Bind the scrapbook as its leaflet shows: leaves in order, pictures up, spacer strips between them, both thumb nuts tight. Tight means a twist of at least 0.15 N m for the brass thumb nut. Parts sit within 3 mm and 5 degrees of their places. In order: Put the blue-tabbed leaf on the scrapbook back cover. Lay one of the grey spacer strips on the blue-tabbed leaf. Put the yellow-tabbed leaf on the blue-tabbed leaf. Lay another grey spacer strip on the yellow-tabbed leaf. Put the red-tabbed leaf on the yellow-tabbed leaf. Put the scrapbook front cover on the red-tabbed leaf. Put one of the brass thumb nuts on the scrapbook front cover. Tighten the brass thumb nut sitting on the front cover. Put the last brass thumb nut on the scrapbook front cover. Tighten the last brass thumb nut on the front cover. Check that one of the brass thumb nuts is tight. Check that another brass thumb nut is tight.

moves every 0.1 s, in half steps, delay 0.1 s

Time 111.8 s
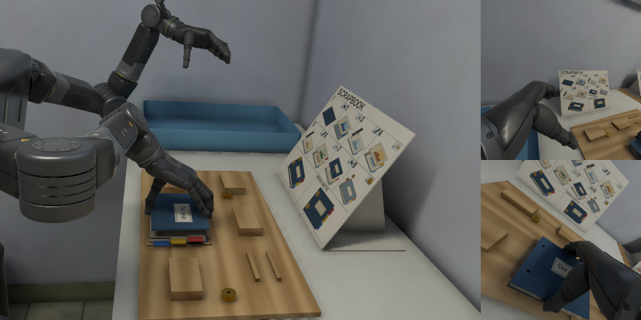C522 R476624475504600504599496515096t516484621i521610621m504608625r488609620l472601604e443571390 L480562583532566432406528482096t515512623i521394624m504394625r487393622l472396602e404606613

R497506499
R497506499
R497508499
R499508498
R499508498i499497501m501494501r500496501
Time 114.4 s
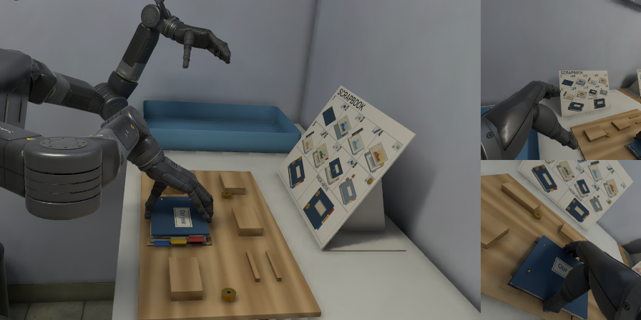C522 R476627475503600500599497515096t516484621i521611621m504608625r487609620l472602604e445572392 L480562583532566432406528482096t515512623i521394624m504394625r487393622l472396602e404606613

R499502498
R499504498
hold
hold
hold
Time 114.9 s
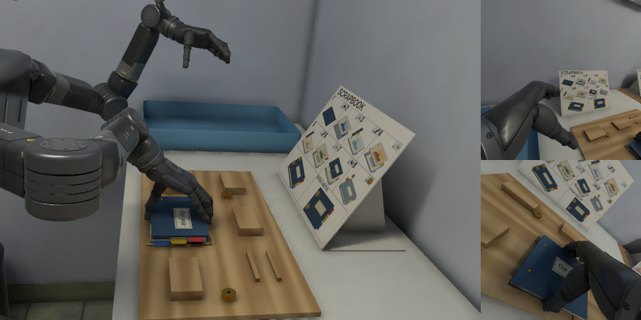C522 R476627475503600500599497515096t516484621i521611621m504608625r487609620l472602604e445572392 L480562583532566432406528482096t515512623i521394624m504394625r487393622l472396602e404606613

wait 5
R497496499497502499500
R497492499494502500500
R498490501493500498500
hold
R498496501497500499500
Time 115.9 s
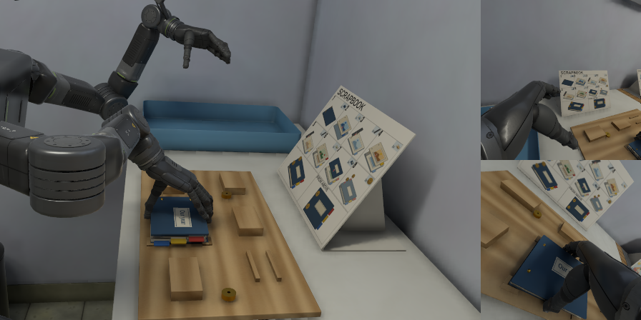C522 R476626475504600497599497515096t516484621i521611621m504608625r487609620l472602604e446571394 L480562583532566432406528482096t515512623i521394624m504394625r487393622l472396602e404606613

hold
R498500501
R497500499
R499502496
hold
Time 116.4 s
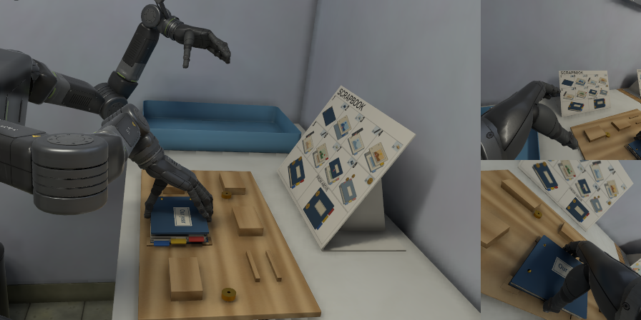C522 R476627475504600496599497515096t515484621i521611621m504608625r487609620l472602604e446571394 L480562583532566432406528482096t515512623i521394624m504394625r487393622l472396602e404606613

hold
R501500497
hold
R500502500
Ri499497501r501496501
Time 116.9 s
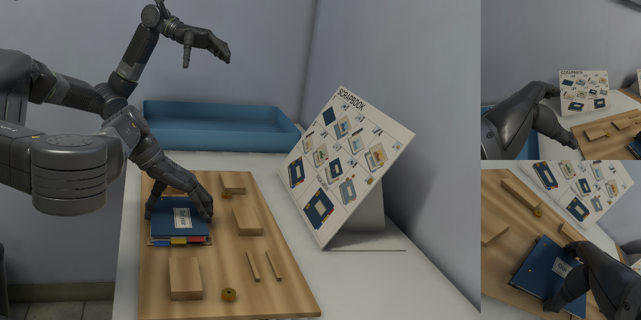C522 R476627475503600496599497515096t516484621i521611621m504608625r487609620l472602604e446571394 L480562583532565432406528482096t515512623i521394624m504394625r487393622l472396602e404606613

hold
R497502499
hold
hold
R499502498
hold
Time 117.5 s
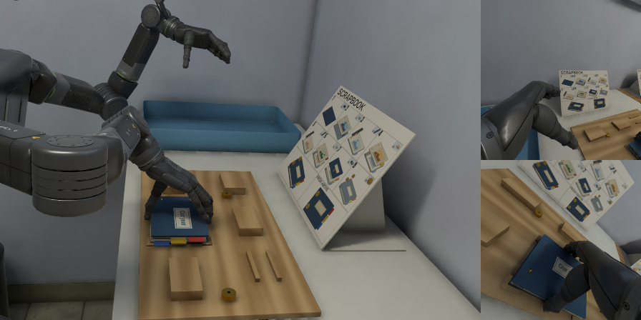C522 R476627475503600496599497515096t515484621i521611621m504608625r488609620l472602604e446572394 L480562583532566432406528482096t515512623i521394624m504394625r487393622l472396602e404606613

hold
hold
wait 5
R499496498497500499500
R499492498496500499500
R499492498493500498500
